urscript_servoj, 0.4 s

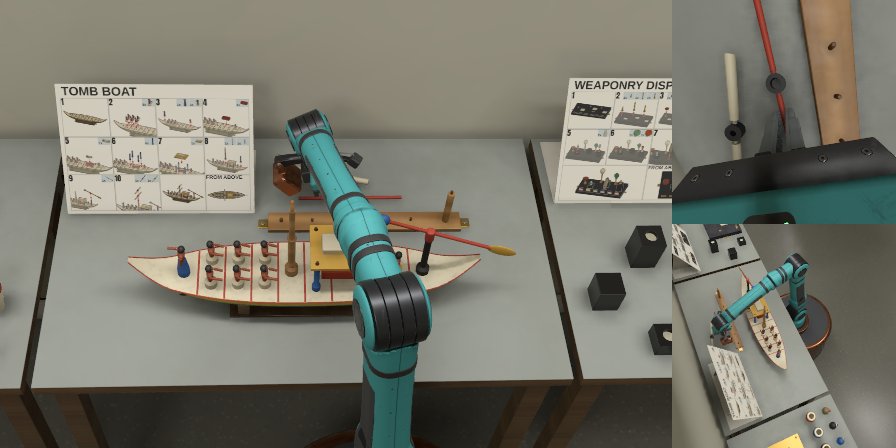R joints -3 4 104 -14 75 -73, 678 -20 17, -4 -24 -97, -99 17 0, 7. Camera -588 331 1696, 57 -17 -81, -22 -97 5
servoj([-0.0536, 0.0758, 1.8207, -0.2476, 1.3067, -1.2718])
rq_move(240)

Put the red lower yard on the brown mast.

servoj([-0.0670, 0.0430, 1.7760, -0.2490, 1.3586, -1.3899])
rq_move(255)
